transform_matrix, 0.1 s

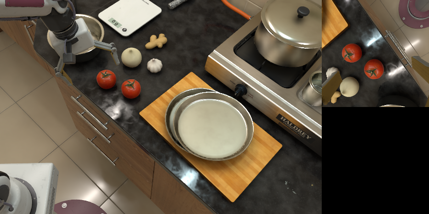R 396 -221 132, -2 -25 -97, -33 91 -23, 144. Camera -162 -362 866, 51 -7 -86, -4 -100 6
matrix: -0.942 -0.335 -0.018 0.396 -0.320 0.913 -0.252 -0.221 0.101 -0.232 -0.968 0.132; gripper: 0.144

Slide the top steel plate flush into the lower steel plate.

matrix: -0.892 -0.448 -0.061 0.375 -0.400 0.846 -0.353 -0.286 0.210 -0.290 -0.934 0.141
